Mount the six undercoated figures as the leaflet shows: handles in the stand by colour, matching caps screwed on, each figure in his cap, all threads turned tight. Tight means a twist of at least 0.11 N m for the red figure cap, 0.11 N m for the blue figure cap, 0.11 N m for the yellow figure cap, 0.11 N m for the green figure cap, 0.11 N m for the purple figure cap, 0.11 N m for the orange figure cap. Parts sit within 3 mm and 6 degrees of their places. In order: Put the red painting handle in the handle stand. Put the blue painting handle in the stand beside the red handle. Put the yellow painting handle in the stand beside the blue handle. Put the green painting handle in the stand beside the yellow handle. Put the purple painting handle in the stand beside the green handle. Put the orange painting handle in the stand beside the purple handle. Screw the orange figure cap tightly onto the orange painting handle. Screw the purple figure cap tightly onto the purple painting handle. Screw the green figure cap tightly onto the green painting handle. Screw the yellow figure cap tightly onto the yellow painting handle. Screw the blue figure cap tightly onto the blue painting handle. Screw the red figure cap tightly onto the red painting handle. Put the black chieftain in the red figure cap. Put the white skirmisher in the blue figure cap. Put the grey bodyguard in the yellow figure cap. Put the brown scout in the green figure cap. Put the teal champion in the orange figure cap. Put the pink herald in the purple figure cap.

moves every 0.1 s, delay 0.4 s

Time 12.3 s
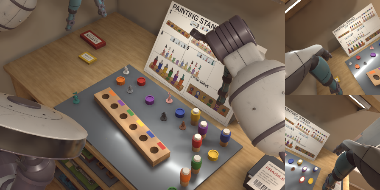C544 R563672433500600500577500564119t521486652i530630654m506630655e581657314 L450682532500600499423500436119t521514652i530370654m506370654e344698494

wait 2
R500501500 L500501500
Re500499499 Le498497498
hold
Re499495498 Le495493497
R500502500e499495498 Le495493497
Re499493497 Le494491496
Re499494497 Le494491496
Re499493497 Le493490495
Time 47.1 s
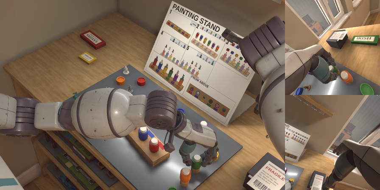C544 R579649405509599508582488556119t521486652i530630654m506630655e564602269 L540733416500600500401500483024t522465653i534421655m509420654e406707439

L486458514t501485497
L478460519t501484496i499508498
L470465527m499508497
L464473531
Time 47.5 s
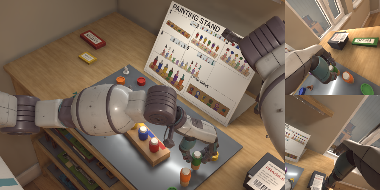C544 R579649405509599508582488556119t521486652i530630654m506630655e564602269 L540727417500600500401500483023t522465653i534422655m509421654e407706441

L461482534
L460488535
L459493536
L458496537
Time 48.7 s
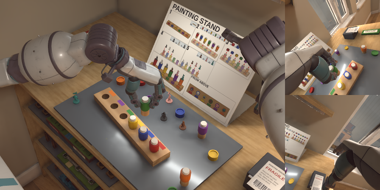C544 R579649405509599508582488556119t521486652i530630654m506630655e564602269 L499705453500600500401500484023t521465653i534422655m509421655e367690462

L487534511
L493528506
L497519503
L498512501
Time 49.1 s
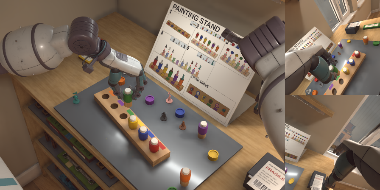C544 R579649405509599508582488556119t521486652i530630654m506630655e564602269 L486709465500600500401500483023t521465653i534422655m509421655e350685464

hold
L500502500
hold
hold
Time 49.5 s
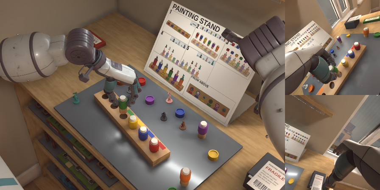C544 R579649405509599508582488556119t521486652i530630654m506630655e564602269 L483721468500600499401500483023t521465653i534422655m509421655e345685461

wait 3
L500502500500500499500
L500505499
L499509499501500499500
L500511500
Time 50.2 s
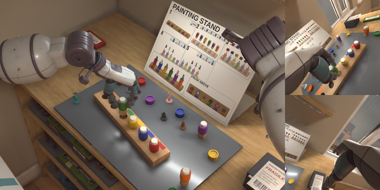C544 R579649405509599508582488556119t521486652i530630654m506630655e564602269 L482722468500600500401500483023t521465653i534422655m509421655e344686461

L500513500
L500513500
L500512500
L500510500
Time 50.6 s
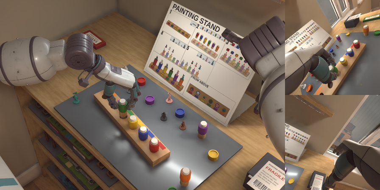C544 R579649405509599508582488556119t521486652i530630654m506630655e564602269 L482725468501600500401501483023t521465653i534422655m509421655e343686460

L500506500
L500504500
hold
hold
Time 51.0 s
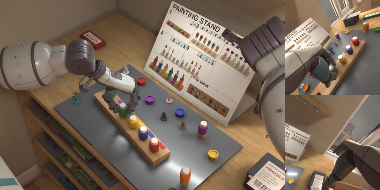C544 R579649405509599508582488556119t521486652i530630654m506630655e564602269 L482730468501600500401501483023t521465653i534422655m509421655e343688458

hold
L500499500t501488497i499506498m500507497
Lt500496499i500502499m500502499
Lt500501500i500499500m500499500
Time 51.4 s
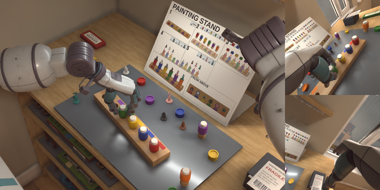C544 R579649405509599508582488556119t521486652i530630654m506630655e564602269 L482731468501600500401501483023t521465653i534422655m509421655e343688458

L500499500
Li500499500m500499500
L500498500t500501500i500499500m500499500
L500492500t500503500i500497500m500497500
L500484500t500507500i500492500m500493500
L500473500t500509500i500490500m500491500
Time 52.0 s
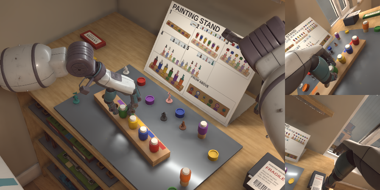C544 R579649405509599508582488556119t521486652i530630654m506630655e564602269 L482731468501600501401501483026t521467653i534421655m509419655e343688458

L502468499t500510500i499489500m500490500
L510469498499499501500t500510500i499490500m500490500
L521476495499498501500i500493500
L535484492499496501500t500503500
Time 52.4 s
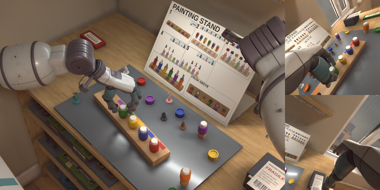C544 R579649405509599508582488556119t521486652i530630654m506630655e564602269 L483727468501600501401502483033t521470653i534417655m509416655e343687459

L547489489500495501500
L555494486500494501500
L557498486500494500500
L556502486500494500500
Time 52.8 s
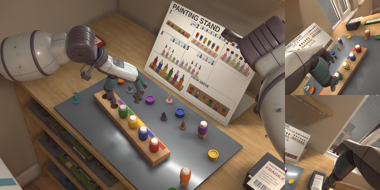C544 R579649405509599508582488556119t521486652i530630654m506630655e564602269 L486716467501600500402501482058t521482653i533404655m509403655e349686462

L555505486501494500500
L555508486501494499500
L555510486501494499500
L554512487501493499500
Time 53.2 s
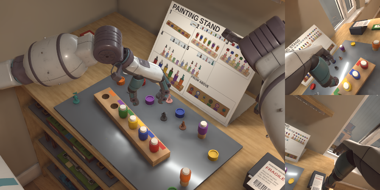C544 R579649405509599508582488556119t521486652i530630654m506630655e564602269 L507713462500600499403499474060t521482653i534402655m509402655e373693460

L551514487501494499500
L542516489501495499500
L531515492501496499500
L519511496
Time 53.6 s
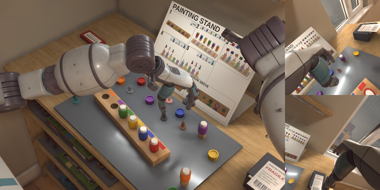C544 R579649405509599508582488556119t521486652i530630654m506630655e564602269 L529716456499600499406499466060t521482653i534402655m509402655e396698454

L510508498
hold
hold
hold
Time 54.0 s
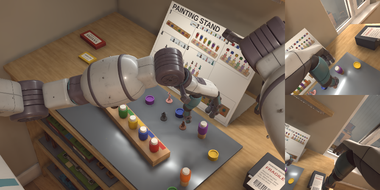C544 R579649405509599508582488556119t521486652i530630654m506630655e564602269 L547721451499600499409499459060t521482653i534402655m509402655e413699447

hold
hold
hold
hold
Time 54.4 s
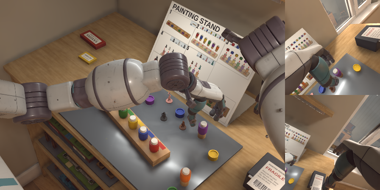C544 R579649405509599508582488556119t521486652i530630654m506630655e564602269 L549723451500600500409500459060t521482653i534402655m509402655e415700446

L500507500t500495500i500504500m500504500
L501514500t500492500i500507500m500508500
L500520500t500489500i500510500m500510500
L500519500t500489500i500511500m500511500
L500516500t500490500i500511500m500511500
L500511499t500490500i500511500m500511500
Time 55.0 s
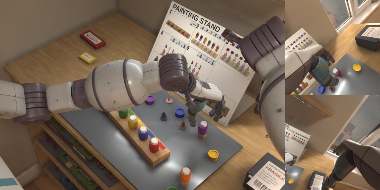C544 R579649405509599508582488556119t521486652i530630654m506630655e564602269 L549725451500600500409500459055t521480653i534405655m509405655e414700446

L500505500t500491500i500506500m500506500e499499501
L500503500t500501499i499502499m500501499e500498502
Lt501495498i499504498m500503498
Lt502488496i499507498m500506497
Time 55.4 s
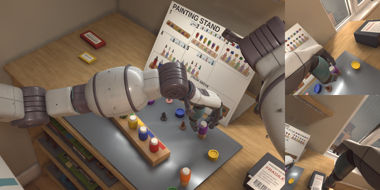C544 R579649405509599508582488556119t521486652i530630654m506630655e564602269 L550732451500600500409500459028t521467653i534418655m509419655e413702444

Lt502483496i499508498m500508497
L500499500
L499492500i498508498
L498482501
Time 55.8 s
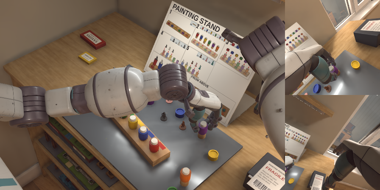C544 R579649405509599508582488556119t521486652i530630654m506630655e564602269 L550733451500600500409500459024t521466653i534421654m509421654e413702444

L493469503
L485462506
L473460511
L462463515499499501500
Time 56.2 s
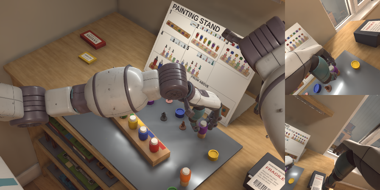C544 R579649405509599508582488556119t521486652i530630654m506630655e564602269 L549731451500600500409500459023t521465653i534421655m509422654e413702444

L453472518
L449480519
L446488521e450494518
L445492521e446492517
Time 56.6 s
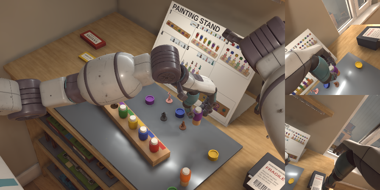C544 R579649405509599508582488556119t521486652i530630654m506630655e564602269 L542716454501600500409501459023t521465653i534421655m509422654e410699449

L444497522
L444499521
L444500521
L445501521
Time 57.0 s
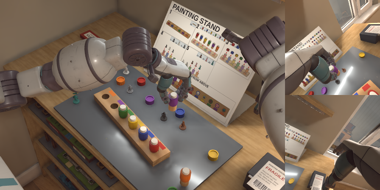C544 R579649405509599508582488556119t521486652i530630654m506630655e564602269 L521708462500600500409500458023t521465653i534421655m509422654e393697456

L447501521
L449503520
L457512516
L465522513
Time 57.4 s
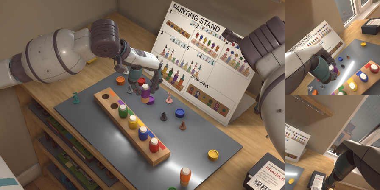C544 R579649405509599508582488556119t521486652i530630654m506630655e564602269 L499708471500600500409500458023t521465653i534421655m509422654e370693461

L477529509
L486528506
L493522503
L496514501
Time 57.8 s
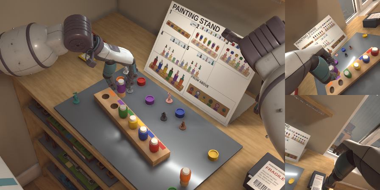C544 R579649405509599509582488556119t521486652i530630654m506630655e564602269 L480711478500600499409500458023t521465653i534421655m509422654e347686461

L499506500
hold
L500500500
hold
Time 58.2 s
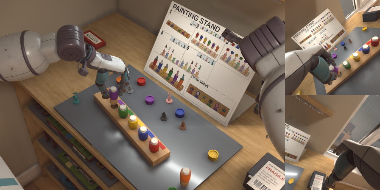C544 R579649405509599508582488556119t521486652i530630654m506630655e564602269 L474721480500600499409499458023t521465653i534421655m509422654e338685458

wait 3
L500502500500500499500
L500505501499500498500
L499509501
L499511501
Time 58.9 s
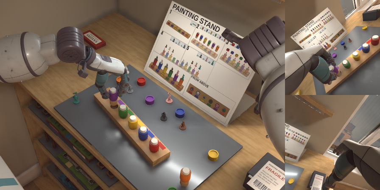C544 R579649405509599508582488556119t521486652i530630654m506630655e564602269 L474722480500600499409499458023t521465653i534421655m509422654e338686458

L500512500
L501512500
L500512500
L500510500
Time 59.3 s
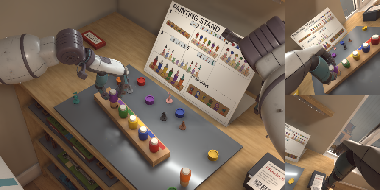C544 R579649405509599508582488556119t521486652i530630654m506630655e564602269 L474725481501600498409500458023t521465653i534421655m509422654e337686457

L500507500
L500504500
hold
hold
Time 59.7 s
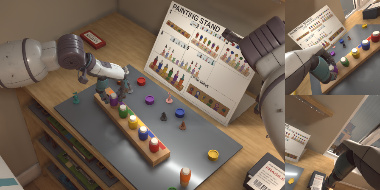C544 R579649405509599508582488556119t521486652i530630654m506630655e564602269 L474729481501600498409500458023t521465653i534421655m509422654e336688455

hold
L500499500t500492498i500505499m500504499
Lt499500500i500501500m500501500
Lt500501500i500499500m500499500
L500499500
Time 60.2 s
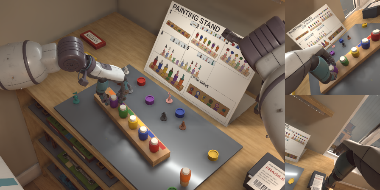C544 R579649405509599508582488556119t521486652i530630654m506630655e564602269 L474731481501600498409501458023t521465653i534421655m509422654e336688455

Lt501500500i500499500m500499500
L500498500t500501500i500499500m500499500
L500493500t500505500i499494500m500494500
L500485500t500509500i499490500m500490500
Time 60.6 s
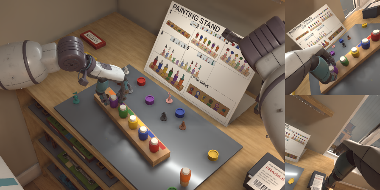C544 R579649405509599508582488556119t521486652i530630654m506630655e564602269 L474731481501600498409501458026t521467653i534420655m509421655e336688455

L502477498t500510500i500489500m500489500
L505474494t500510500i500490500m500489500
L513476483t500508500i500492500m500491500
L522481472500500501500t501504500
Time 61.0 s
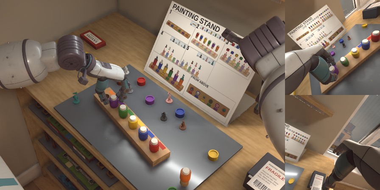C544 R579649405509599508582488556119t521486652i530630654m506630655e564602269 L474729481501600498409501458034t521470653i533416655m509416655e336688455

L529487462501500501500
L533491458501500501500
L534495456
L535496455
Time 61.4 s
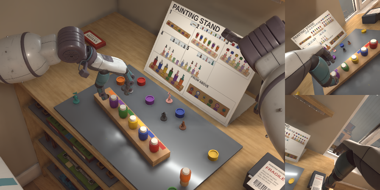C544 R579649405509599508582488556119t521486652i530630654m506630655e564602269 L477719476502600498409501458058t521482653i533403655m509403655e339687457

L534498455
L534499455
L534499456
L535500455
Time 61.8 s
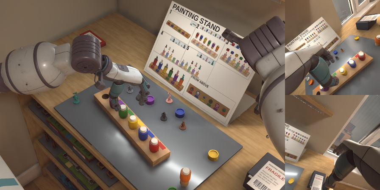C544 R579649405509599508582488556119t521486652i530630654m506630655e564602269 L490716459500600499409500458060t522482653i533402655m509402655e354695455

L534501455
L534502455
L534503456500501500500
L534504456
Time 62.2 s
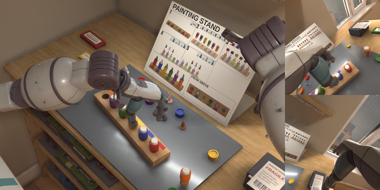C544 R579649405509599508582488556119t521486652i530630654m506630655e564602269 L504715441500600499409500458060t522482653i533402655m509402655e372703450

L533507457e539508479
L530510459e534507479
L525512467e525506481
L518512476
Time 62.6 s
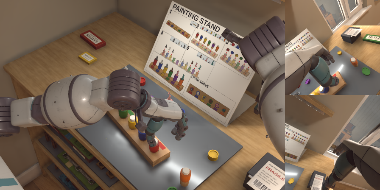C544 R579649405509599508582488556119t521486652i530630654m506630655e564602269 L517716423500600499409500458060t522482653i533402655m509402655e390709441

L510511487
L504509493
L501505499
hold
